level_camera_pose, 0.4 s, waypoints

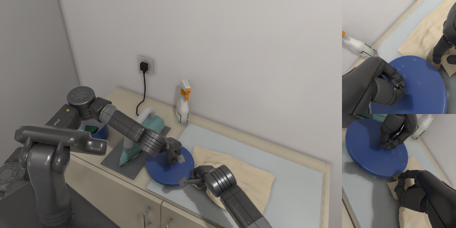R 143 807 486, 1 100 -4, -7 4 100, 0, tips 33 78 94, 29 110 121, 5 40 64, -10 38 59, -22 37 55. L 37 796 596, 0 100 0, -58 0 -81, 6, tips 15 -37 124, 22 -53 125, 3 -62 124, -12 -53 121, -27 -55 109. Camera 836, 3 68 74, 100 -4 0
R536702372501600496493504600000t500500500i500500500m500500500r500500500l500500500 L509699399500600500442500419006t500500500i500500500m500500500r500500500l500500500

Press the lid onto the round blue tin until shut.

R535704372501600496493504600000t500500501i500499500 L509699399500600500442500419000t501480492i499506498m501514493r500499501
